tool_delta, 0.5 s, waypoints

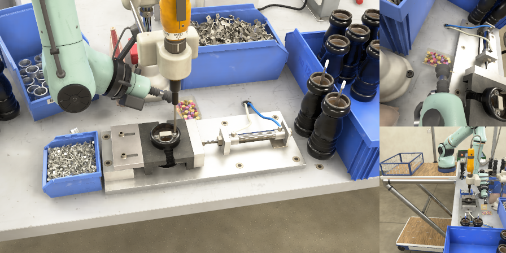R -22 524 604, 83 51 20, 48 -50 -72, 40. Camera 573, 2 71 71, 100 -3 0

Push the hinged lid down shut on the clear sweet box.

R513511512500500501500
